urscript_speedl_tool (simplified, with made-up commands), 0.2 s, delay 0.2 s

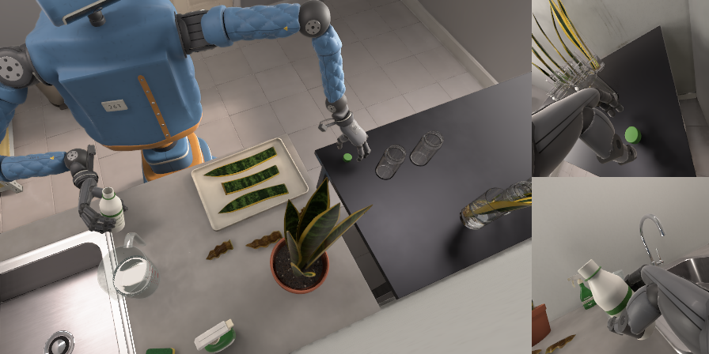R -430 865 334, 85 33 -41, -30 -33 -89, 37, tips 16 17 123, 26 69 125, 6 73 125, -15 76 121. L 301 1075 669, 0 100 0, -82 0 57, 70, tips 17 -7 124, 28 -93 125, 6 -94 125, -13 -41 66. Camera 1134, -1 89 46, 100 1 0

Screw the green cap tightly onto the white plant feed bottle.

right: speedl(in_tool([0.000, 0.000, 0.000, 0.00, 0.00, 0.00]), a=5)
right: rq_move(196)
right: set_thumb([0.000, 0.000, 0.000])
right: set_index([0.000, 0.000, 0.000])
right: set_middle([0.000, 0.000, 0.000])
right: set_ring([0.000, 0.000, 0.000])
left: speedl(in_tool([0.000, -0.012, 0.031, 0.00, 0.00, 0.00]), a=5)
left: rq_move(79)
left: set_thumb([0.000, 0.000, 0.000])
left: set_index([-0.002, 0.005, 0.000])
left: set_middle([0.000, 0.004, 0.000])
left: set_ring([0.000, 0.000, 0.000])
